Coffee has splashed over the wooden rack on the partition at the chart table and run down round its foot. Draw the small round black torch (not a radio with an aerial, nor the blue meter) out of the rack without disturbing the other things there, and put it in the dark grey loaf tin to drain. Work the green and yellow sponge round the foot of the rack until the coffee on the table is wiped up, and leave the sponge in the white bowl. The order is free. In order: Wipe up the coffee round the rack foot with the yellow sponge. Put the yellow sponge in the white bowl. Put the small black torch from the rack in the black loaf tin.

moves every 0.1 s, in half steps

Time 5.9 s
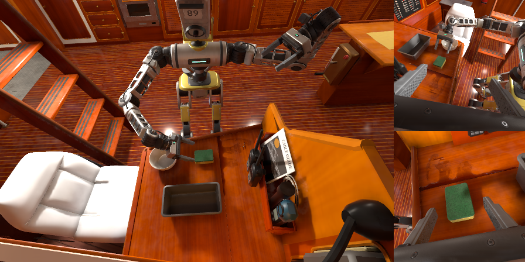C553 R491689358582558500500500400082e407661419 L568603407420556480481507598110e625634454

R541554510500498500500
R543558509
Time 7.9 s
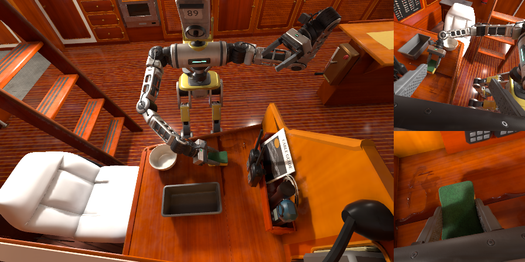C553 R522698352582557498497500400054e431665411 L568603407420556480481507598110e625634454

R574512474500506502496
R547530485
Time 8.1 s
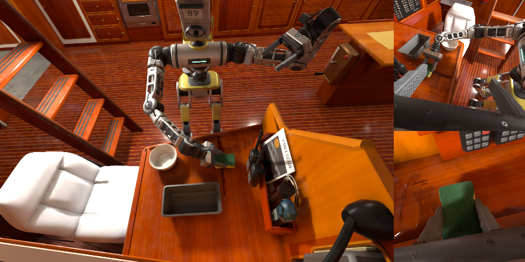C553 R529700349581558497495501400052e440663409 L568603407420556480481507598110e625634454

R519530492500502500496
R506516497
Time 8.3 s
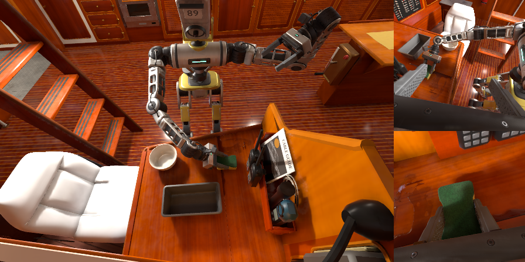C553 R531702349582558496495501400050e444664409 L568603407420556480481507598110e625634454

R500508500500500500496
R500506500
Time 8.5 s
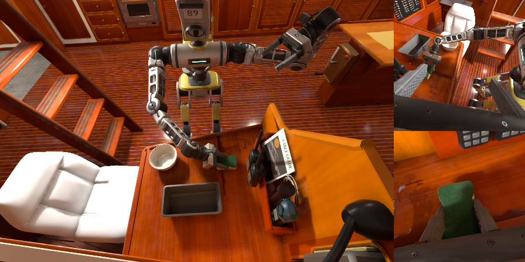C553 R531702349582557496495501400048e444664409 L568603407420556480481507598110e625634454

hold
R500504516500506500500
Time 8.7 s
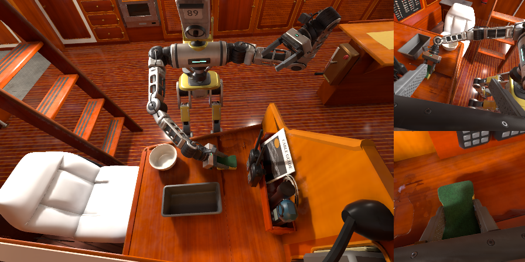C553 R531702349582557496495501400048e444664409 L568603407420556480481507598110e625634454

R499506544500512502500
R498506571502516502500
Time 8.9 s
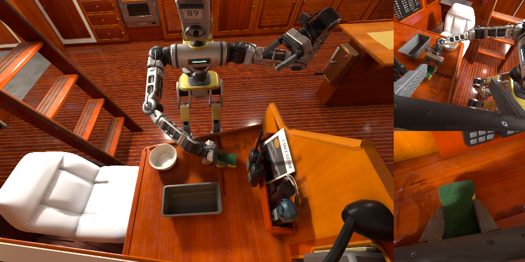C553 R531702354581558491489500401048e438666410 L568603407420556480481507598110e625634454

R497506583502518500500
R497506585504518500500e429494512
